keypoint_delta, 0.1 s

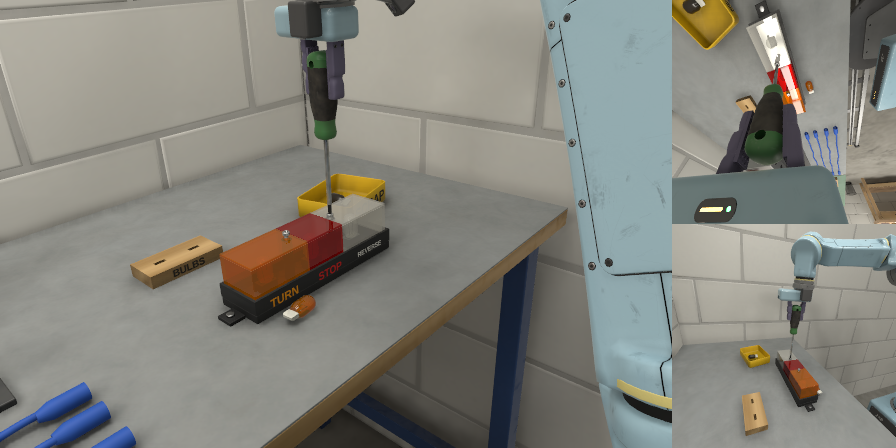R -9 116 625, 0 100 2, 64 1 -77, 31. Camera 352, -2 42 91, 100 5 0

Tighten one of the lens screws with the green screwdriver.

R494503498523500499480500496
